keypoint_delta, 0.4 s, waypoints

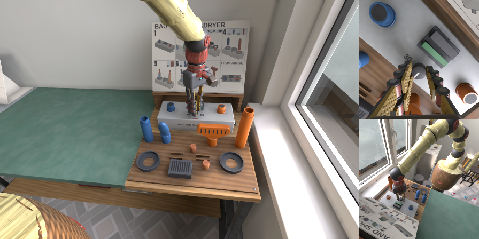R 46 443 575, 0 100 0, 78 0 62, 26. Base. Camera 517, -3 66 75, 100 5 0

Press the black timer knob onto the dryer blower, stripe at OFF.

R500505501507500506492500493 B501500500
